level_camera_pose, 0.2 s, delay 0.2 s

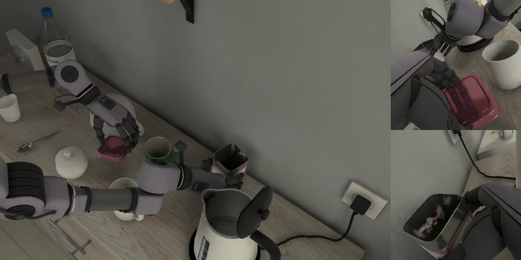R 95 886 617, 47 50 73, 80 11 -59, 70, tips 15 7 124, 25 93 125, 5 91 125, -15 89 122, -36 84 111. L -210 855 680, 9 97 -23, -92 17 36, 75, tips 15 -3 125, 25 -94 126, 5 -93 125, -15 -89 122, -37 -88 109. Base. Camera 964, 1 76 65, 100 -1 0
R524722404547550573580511441070t500500500i500500500m500500500r500500500l500500500 L447714420509597477408517536075t500500500i500500500m500500500r500500500l500500500 B500500500

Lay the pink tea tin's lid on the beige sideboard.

R525723405553551568575509435055t503533495i499482500m500490499r500495500l499504498 L443731415500599485408506540061t503467497i499518501m500511499r500504500
